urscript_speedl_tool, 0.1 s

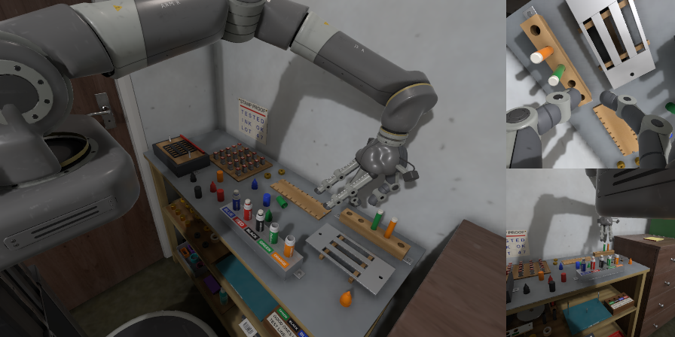R 313 434 512, -5 100 -1, -99 -5 -15, 23, tips 0 -24 175, 30 125 157, 0 22 178, -30 125 157. Base. Camera 584, 1 55 83, 100 -2 0

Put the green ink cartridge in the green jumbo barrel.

speedl(in_tool([0.016, -0.153, 0.030, 0.00, 0.00, 0.00]), a=5)
rq_move(217)
set_thumb([0.000, 0.000, 0.000])
set_index([0.000, 0.000, 0.000])
set_middle([0.000, 0.000, 0.000])
set_ring([0.000, 0.000, 0.000])
set_base([0.000, 0.000, 0.00])
